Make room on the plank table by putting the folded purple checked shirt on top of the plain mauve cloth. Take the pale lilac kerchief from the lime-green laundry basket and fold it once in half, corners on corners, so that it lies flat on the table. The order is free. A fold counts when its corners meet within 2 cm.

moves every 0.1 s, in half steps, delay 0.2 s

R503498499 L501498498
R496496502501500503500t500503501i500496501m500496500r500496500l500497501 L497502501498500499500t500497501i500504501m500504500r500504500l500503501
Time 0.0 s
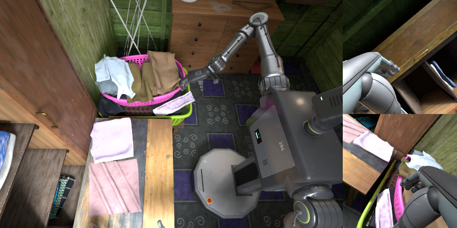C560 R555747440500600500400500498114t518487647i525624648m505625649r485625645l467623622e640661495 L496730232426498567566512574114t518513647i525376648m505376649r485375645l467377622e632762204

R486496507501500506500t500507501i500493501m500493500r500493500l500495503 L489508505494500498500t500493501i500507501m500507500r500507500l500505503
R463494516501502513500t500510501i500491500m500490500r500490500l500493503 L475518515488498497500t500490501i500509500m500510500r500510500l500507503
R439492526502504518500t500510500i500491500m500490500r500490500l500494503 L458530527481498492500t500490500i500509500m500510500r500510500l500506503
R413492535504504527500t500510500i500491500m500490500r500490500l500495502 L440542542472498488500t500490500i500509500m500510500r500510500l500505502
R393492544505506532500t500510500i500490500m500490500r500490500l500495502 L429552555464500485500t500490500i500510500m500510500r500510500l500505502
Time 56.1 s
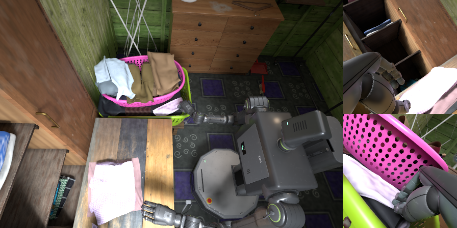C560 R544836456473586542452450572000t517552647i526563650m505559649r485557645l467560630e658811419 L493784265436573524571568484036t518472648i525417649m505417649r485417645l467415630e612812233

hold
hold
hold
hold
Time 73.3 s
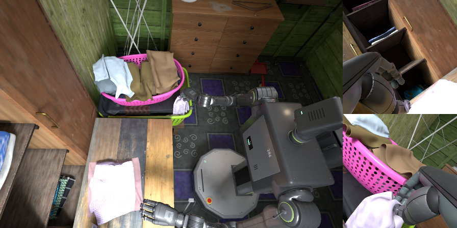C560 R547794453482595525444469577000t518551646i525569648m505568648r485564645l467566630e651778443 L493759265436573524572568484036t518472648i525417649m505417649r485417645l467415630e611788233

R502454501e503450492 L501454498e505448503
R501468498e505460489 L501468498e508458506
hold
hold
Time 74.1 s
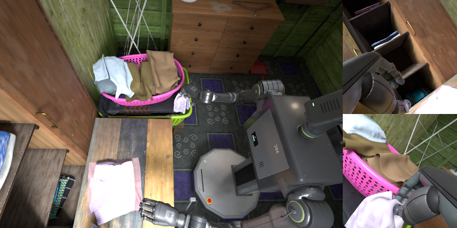C560 R547785453482595525444469577000t518551646i525569648m505568648r485564645l467566630e652768442 L493750265436573524572568484036t518472648i525417649m505417649r485417645l467415630e612779233

hold
hold
hold
hold
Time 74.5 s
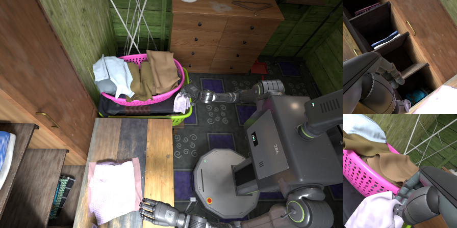C560 R547784453482595525444469577000t518551646i525569648m505568648r485564645l467566630e652768442 L493750265436573524571568484036t518472648i525417649m505417649r485417645l467415630e612779233

hold
hold
hold
hold
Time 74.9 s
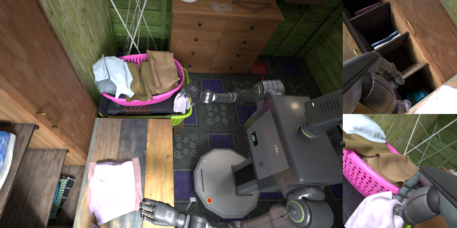C560 R547784453482595525444469577000t518551646i525569648m505568648r485564645l467566630e652768442 L493750265436573524571568484036t518472648i525417649m505417649r485417645l467415630e612779233

hold
hold
hold
hold
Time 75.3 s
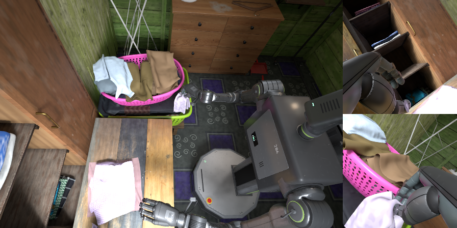C560 R547784453482595525444469577000t518551646i525569648m505568648r485564645l467566630e652768442 L493750265436573524571568484036t518472648i525417649m505417649r485417645l467415630e612779233

hold
R498494499502498501500 L503500502500504500500t500502500i500498500m500498501r500498500l500498500
R495488497502496501500 L504504508500508500500
R490480493503492502500 L505510513499514502500m500499500
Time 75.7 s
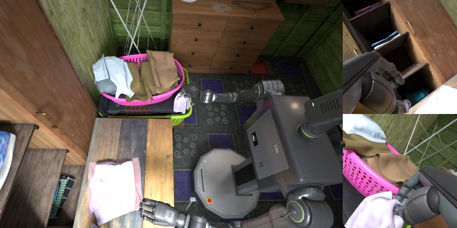C560 R547784453482595525444469577000t518551646i525569648m505568648r485564645l467566630e652768442 L493750265436573524571568484037t518472648i525417649m505417649r485417645l467415630e612779233

R483472489504488505500 L507516519499522502500
R477462484506484506500 L509518526499530504500
R470452480506480509500 L511520529501536506500
R462440474508476510500 L512518532505540511500
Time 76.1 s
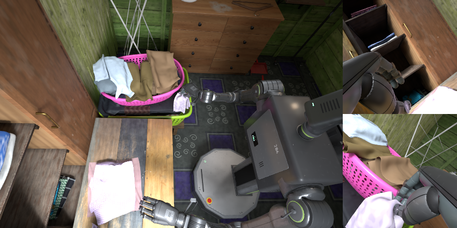C560 R545782452479594526441467573000t518551646i525569648m505568648r485564645l467566630e651768443 L494752268438573528569568477040t518473648i525415649m505416649r485415645l467413630e613778231

R456434468509470511500 L511516529508544513500
R446426461510464514500 L511510527510546517500
R444422455510460514500 L510506521514546519500
R439418447510454517500 L509500516515542525500
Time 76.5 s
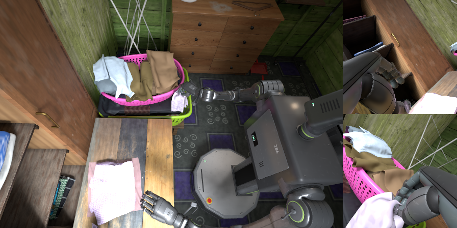C560 R538772448471592527433460563000t518551646i525568648m505568648r485564645l467566630e646766446 L495755274442569543559572464040t518473648i525415649m505416649r485415645l467413630e613777226

R437412440509450518500 L511498512515540527500
R435410432510446521500 L513496509514538533500
R435408425507442522500i500493498 L515494510513534538500
R432414418505440521500 L517496511511530541500
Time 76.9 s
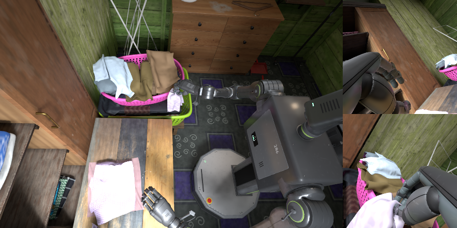C560 R528759439456587522423451542000t518551646i525568648m505568648r485564645l467566630e640762453 L497755278446558561539582457040t518473648i525415649m505416649r485415645l467413630e611775222

R434420412502440518500 L518498512508528542500
R435426407500442514500 L522502517502526543500
R435432403498444511500 L527504521499524545500
R439440401496446507500 L529508525497522544500
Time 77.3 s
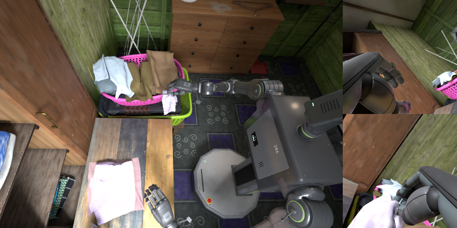C560 R516745425442581509420442514000t518551646i525568649m505568648r485564645l467566630e630756460 L500754280446542573511590457040t518473648i525415649m505416649r485415645l467413630e608774222

R445446400493448503500 L531510529495520543500
R449452400493450500500 L530510527495518540500
R452458400491454496500m500497499 L528508526496518538500
R455462402492456494500 L526504522498516535500
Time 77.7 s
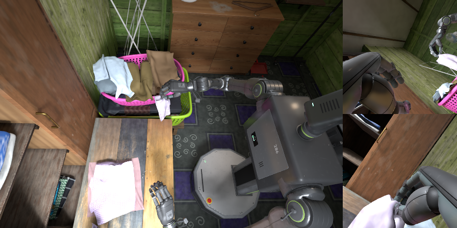C560 R506736408440579490421439491000t518551646i525568649m505568648r485564645l467566630e615754460 L504755285446530579484588456040t518473648i525415649m505416649r485415645l467413630e606775226

R460466403493458493500 L524504518499512530500
R467464405494460494500 L522500515501510527500
R475460408493460496500 L521500512502508526500
R483456411494460498500 L519498511503508524500
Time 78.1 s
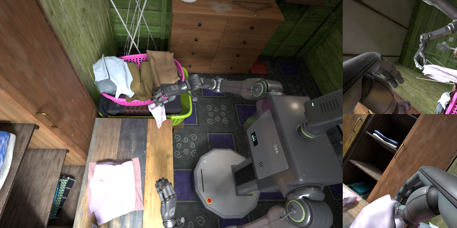C560 R499730392447580473424441474000t518551646i525568649m505568649r485564645l467566630e599754453 L508756289447520583463582456040t518473648i525415649m505416649r485415645l467413630e605775229

R488454414494460498500 L518496510504508522500
R493452418494462501500 L518496510504508522500
R497450418496462502500 L517496507504506522500
R502448419495460504500 L517496507504506522500
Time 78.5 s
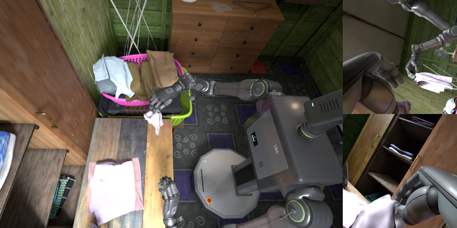C560 R496723377456580460430441459000t518551646i525568649m505568649r485564645l467566630e586753446 L511755291449512585450577460040t518473648i525415649m505416649r485415645l467413630e604775231

R505444421496460507500 L517496507507506522500
R511440423496460507500 L517496507507506522500
R513438427494460508500 L517496507507504522500
R518436427496460509500 L515496506505504521500
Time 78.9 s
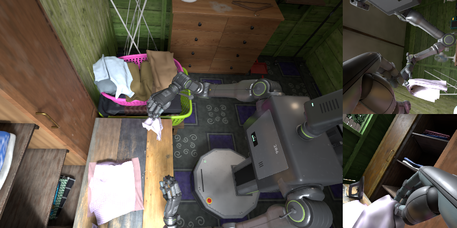C560 R496715363464578450442438446000t518551646i525568649m505568649r485564645l467566630e574750438 L514755292451503587440571464040t518473648i525415649m505416649r485415645l467413630e603776232

R519436429495460511500 L517496504505504521500
R520438434495462511500 L517496504507504519500
R522440440495464511500 L515494503508504517500
R521446447496468509500 L514494505506502516500
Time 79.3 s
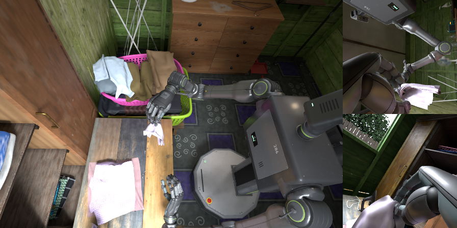C560 R499705351472575440459434436000t518551646i525568649m505568649r485564645l467566630e564746431 L516754293453494588431564467040t518473648i525415649m505416649r485415645l467413630e602776234

R520452453496472509500 L512494503505502513500
R517460461496476507500 L511496502504502512500
R515466467496480507500 L509496501505502511500
R511474476497486505500 L506496502
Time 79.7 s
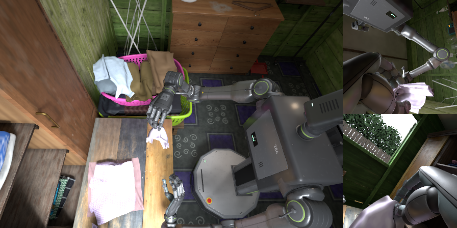C560 R502696342479573434475431432000t518551646i525568649m505568649r485564645l467566630e557742424 L518753294455486588425559470040t518473648i525415649m505416649r485415645l467413630e602776235

R508480484498490503500 L505498503503502507500
R507486490499494502500 L503498502
hold
hold
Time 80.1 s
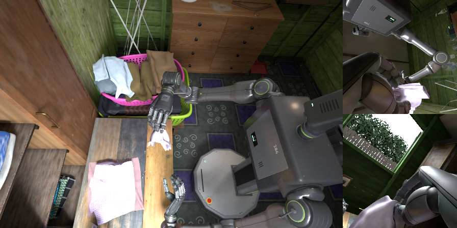C560 R504692338483571432482429431000t518551646i525568649m505568649r485564645l467566630e554741421 L519753294456483588422556472040t518473648i525415649m505416649r485415645l467413630e601776236

hold
hold
hold
hold
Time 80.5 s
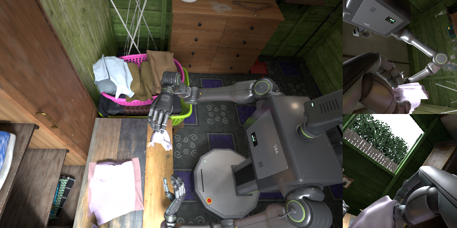C560 R504692338483571431483429431000t518551646i525568649m505568649r485564645l467566630e554741421 L519753294457482588422556473040t518473648i525415649m505416649r485415645l467413630e601776236

hold
L503498499
hold
L504494508499500502500
L507488519498500506500
L510476538495500514500
L513466559493500522500
L518456577491502528500
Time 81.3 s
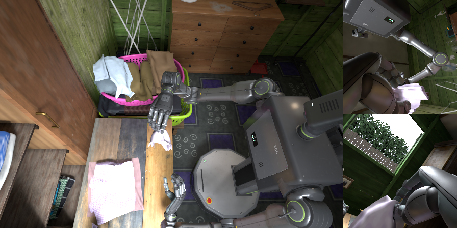C560 R504692338483571431483429431000t518551646i525568649m505568649r485564645l467566630e554741421 L520751297457482589420553472040t518473648i525415649m505416649r485415645l467413630e601776237

L520452588491502530500
L522450589490502532500
L520452588491502530500
L518458580492502526500
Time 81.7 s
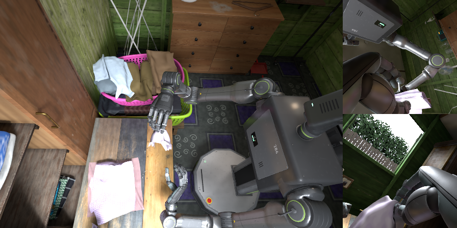C560 R504692338483571431483429431000t518551646i525568649m505568649r485564645l467566630e554741421 L522744310461480590413538470040t518473648i525415649m505416649r485415645l467413630e599776247

L516466569494502520500
L512478557
L510486546
L507492539499502502500
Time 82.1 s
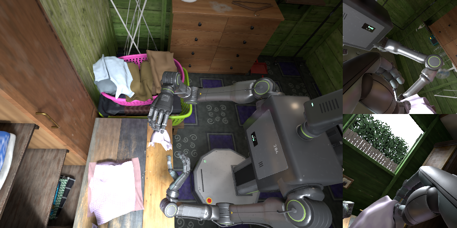C560 R504692338483571431483429431000t518551646i525568649m505568649r485564645l467566630e554741421 L525738323464479591408525469040t518473648i525415649m505416649r485415645l467413630e597776257

L505494535
L504496529
L504498522
L504498512
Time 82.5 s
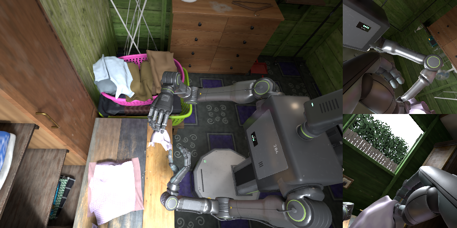C560 R504692338483571431483429431000t518551646i525568649m505568649r485564645l467566630e554741421 L525737329464479591408525470040t518473648i525415649m505416649r485415645l467413630e597775264

hold
hold
hold
hold
hold
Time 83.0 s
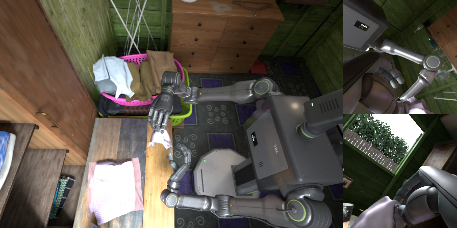C560 R504692338483571431483429431000t518551646i525568649m505568649r485564645l467566630e554741421 L526737331465479591408525470040t518473648i525415649m505416649r485415645l467413630e597775265

hold
L502498501t500498500i500501500m500501500r500501500l500501500
L503498502t500494500i500505500m500504500r500505500l500504500
L504498508497500501500i500505500m500505500l500505500
L506498509492502502500t500496500i500505500m500505500r500504500l500504500
L508496513483504503500t500495499m500501500r500506500l500506500
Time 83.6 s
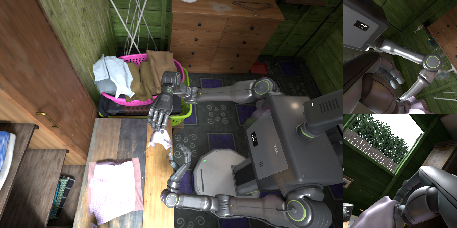C560 R504692338483571431483429431000t518551646i525568649m505568649r485564645l467566630e554741421 L526737331465479591408525470033t518470648i525418649m505418649r485418645l467416630e597775266

L509494516478508504500t500499500m500501500r500501500l500501500
L509494518479506503500
L507494519486504503500
L508496517
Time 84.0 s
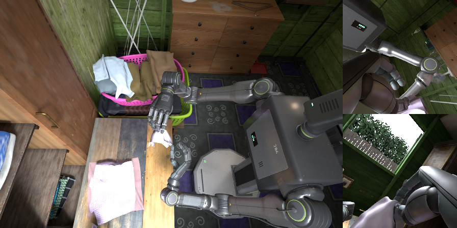C560 R504692338483571431483429431000t518551646i525568649m505568649r485564645l467566630e554741421 L527737334467487594407520470026t518466648i525422649m505421649r485422645l467420630e594774267

L505496513497502501500
L504496508
hold
hold
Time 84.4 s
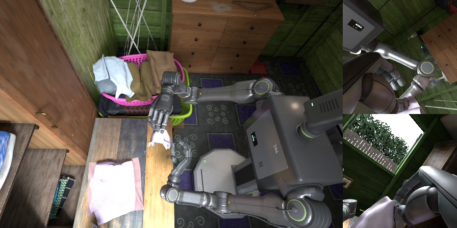C560 R504692338483571431483429431000t518551646i525568649m505568649r485564645l467566630e554741421 L527737337468491594406519470027t518467648i525422649m505422649r485421645l467419630e594773270

L503498499
hold
hold
hold
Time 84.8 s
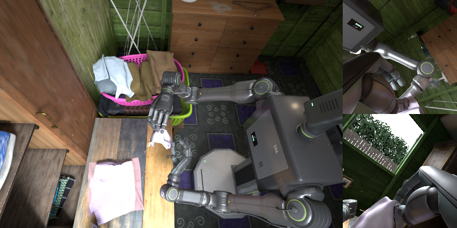C560 R504692338483571431483429431000t518551646i525568649m505568649r485564645l467566630e554741421 L528737337469491595406519471027t518467648i525422649m505422649r485421645l467419630e594773270

hold
hold
hold
hold
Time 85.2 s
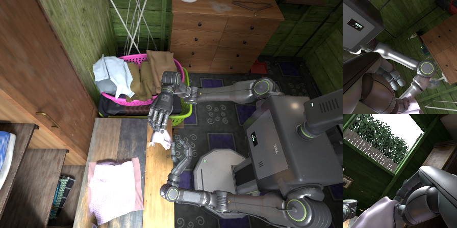C560 R504692338483571431483429431000t518551646i525568649m505568649r485564645l467566630e554741421 L528737337469491595406519471027t518467648i525422649m505422649r485421645l467419630e594773270

hold
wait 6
L495498504497496501500
L487498508493494503500
L482498512491492503500
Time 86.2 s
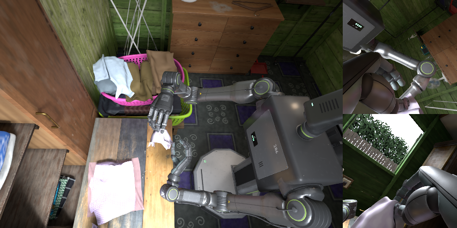C560 R504692338483571431483429431000t518551646i525568649m505568649r485564645l467566630e554741421 L527737337468492594406519470027t518467648i525422649m505422649r485421645l467419630e594773270

L482498512491492503500
L489498509
L495500504497496501500
hold
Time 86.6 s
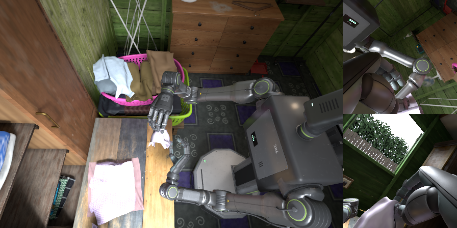C560 R504692338483571431483429431000t518551646i525568649m505568649r485564645l467566630e554741421 L524737339464496593407516466027t518467648i525422649m505422649r485421645l467419630e592772272

hold
hold
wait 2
L492498497
L483498496
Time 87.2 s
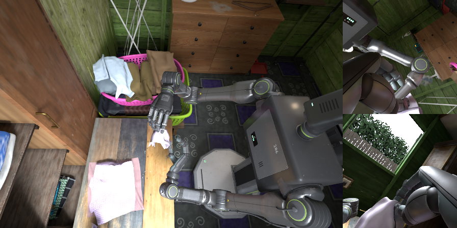C560 R504692338483571431483429431000t518551646i525568649m505568649r485564645l467566630e554741421 L524737340464496593408516465027t518467648i525422649m505422649r485421645l467419630e592772272

L470498494
L466498494
L465498495
L470498494
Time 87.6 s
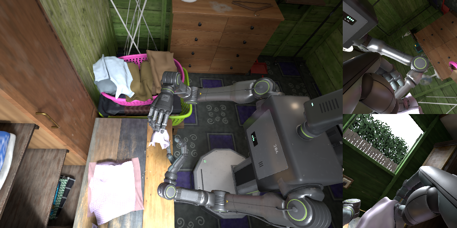C560 R504692338483571431483429431000t518551646i525568649m505568649r485564645l467566630e554741421 L520738339464496593408516465027t518467648i525422649m505422649r485421645l467419630e588771270

L479498495
hold
hold
hold
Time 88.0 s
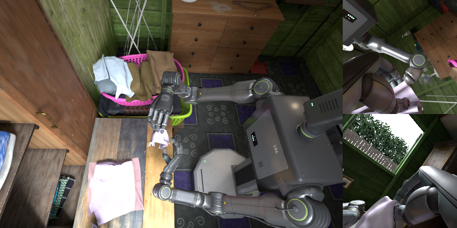C560 R504692338483571431483429431000t518551646i525568649m505568649r485564645l467566630e554741421 L515738338464496593408516465027t518467648i525422649m505422649r485421645l467419630e585769268

hold
hold
hold
hold
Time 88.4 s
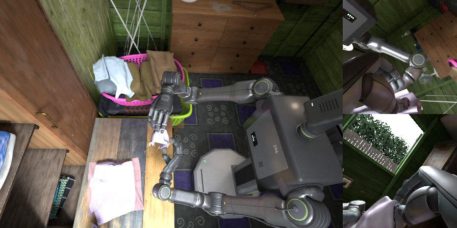C560 R504692338483571431483429431000t518551646i525568649m505568649r485564645l467566630e554741421 L515738338464496593408516465027t518467648i525422649m505422649r485421645l467419630e585769268

hold
hold
hold
hold
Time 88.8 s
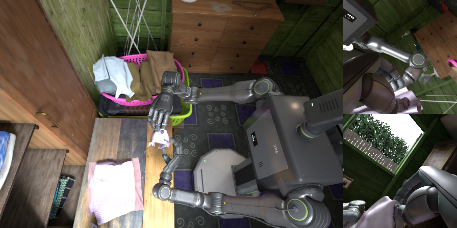C560 R504692338483571431483429431000t518551646i525568649m505568649r485564645l467566630e554741421 L515738338464496593408516465027t518467648i525422649m505422649r485421645l467419630e585769268

hold
hold
hold
hold
